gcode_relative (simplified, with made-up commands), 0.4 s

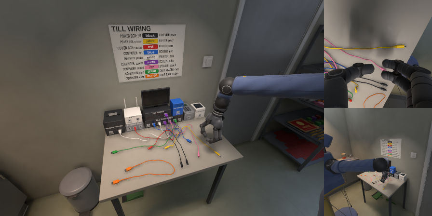R 630 -482 888, -4 19 -98, -99 -16 0, 17, tips 0 -20 159, 15 19 160, -15 19 160. Base. Head -17 32. Camera 140 -35 1500, 81 -24 -54, -29 -96 0

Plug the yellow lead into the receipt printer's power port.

G91 G1 X-17.6 Y-16.3 Z0.4 A0.5 B0.1 C37.7 S16.9
